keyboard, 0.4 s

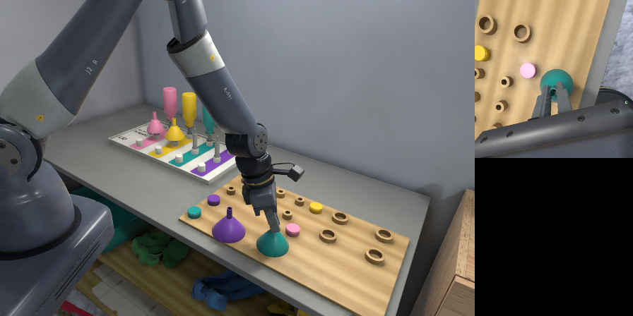R 108 491 598, 34 94 -2, -7 0 -100, 13. Base. Camera 1326, 2 47 88, 100 -4 0

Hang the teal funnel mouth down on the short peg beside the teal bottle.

> r4 x2
